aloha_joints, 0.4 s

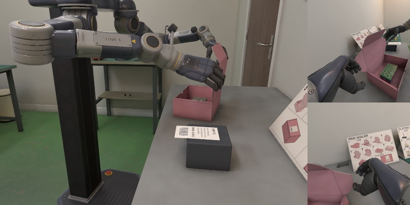R joints 74 82 -100 112 41 -26 98, 545 -192 979, 35 66 -66, 93 -34 15, 29, tips 15 25 124, 21 69 126, 4 69 126, -12 70 121, -27 72 109. L joints 67 70 -78 85 116 -59 -25, 525 204 968, -5 -54 -84, -79 54 -30, 35, tips 15 -22 124, 21 -72 125, 4 -71 125, -13 -73 121, -28 -74 109. Torso joints 534. Base. Camera 587 -973 1158, -28 91 -32, 96 29 -1
[1.175, 1.220, -1.366, 1.488, 2.020, -1.023, -0.432, 0.36, 0.015, -0.022, 0.124, 0.021, -0.072, 0.125, 0.004, -0.071, 0.125, -0.013, -0.073, 0.121, -0.028, -0.074, 0.109, 1.298, 1.435, -1.741, 1.949, 0.710, -0.448, 1.711, 0.30, 0.015, 0.025, 0.124, 0.021, 0.069, 0.126, 0.004, 0.069, 0.126, -0.012, 0.070, 0.121, -0.027, 0.072, 0.109, 0.534, 0.000, 0.000, 0.000]

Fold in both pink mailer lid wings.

[1.259, 1.222, -1.429, 1.598, 1.944, -0.821, -0.123, 0.36, 0.015, -0.023, 0.124, 0.021, -0.072, 0.125, 0.004, -0.071, 0.125, -0.013, -0.073, 0.121, -0.028, -0.074, 0.109, 1.298, 1.434, -1.741, 1.949, 0.709, -0.448, 1.711, 0.30, 0.015, 0.025, 0.124, 0.021, 0.069, 0.126, 0.004, 0.069, 0.126, -0.012, 0.070, 0.121, -0.027, 0.072, 0.109, 0.534, 0.000, 0.000, 0.000]
